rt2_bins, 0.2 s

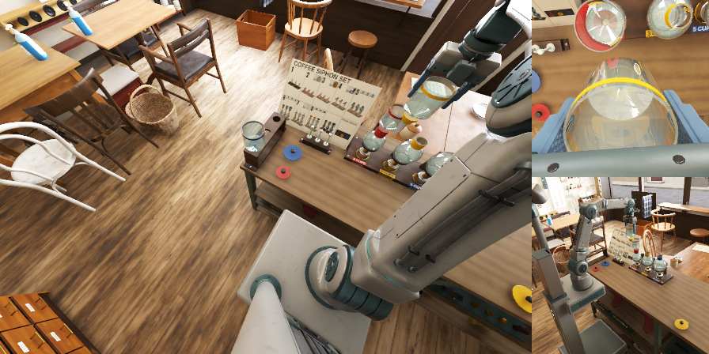R 583 9 1175, 1 0 -100, 0 -100 0, 80. Base. Camera -23 183 1521, 39 23 -89, 52 -86 0

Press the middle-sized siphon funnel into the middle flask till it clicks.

0 149 98 135 128 126 128 92 128 128 128
